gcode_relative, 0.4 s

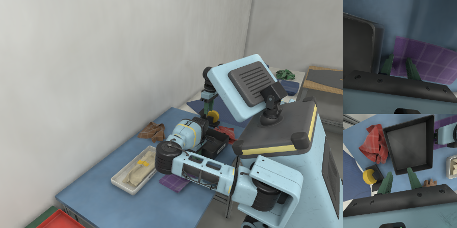R 466 -199 202, 0 1 -100, 9 100 1, 40. L 425 8 19, 0 5 -100, 5 100 5, 34. Base. Camera 37 838 821, 47 -72 -50, -84 -54 -1

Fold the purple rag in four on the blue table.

T2 G91 G1 X0.1 Y-0.6 Z-4.1
